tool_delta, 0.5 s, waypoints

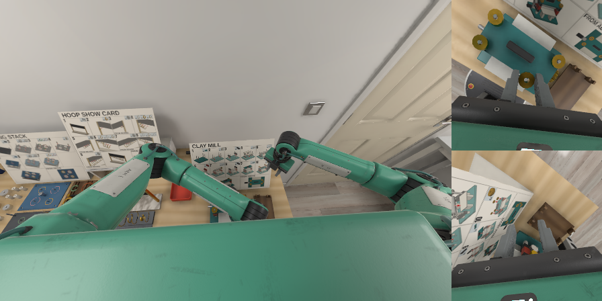R 224 639 334, 0 100 0, 74 0 -67, 37. L 52 683 173, -16 93 34, 89 0 45, 26. Base. Camera 839, 0 82 58, 100 0 0

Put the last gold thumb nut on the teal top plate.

R501502500500500500500 L480543494519512460474 B500500500
